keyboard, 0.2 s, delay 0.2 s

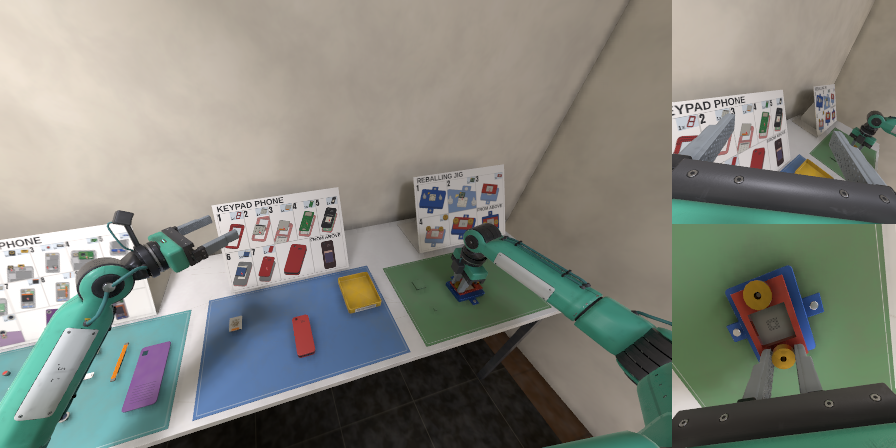R 406 661 502, 0 100 0, 11 0 -99, 24. L -270 357 430, 63 7 77, 78 -14 -62, 110. Base. Camera 1524, 0 63 78, 100 0 0

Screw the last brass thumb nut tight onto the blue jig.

R> e22 l1 x8
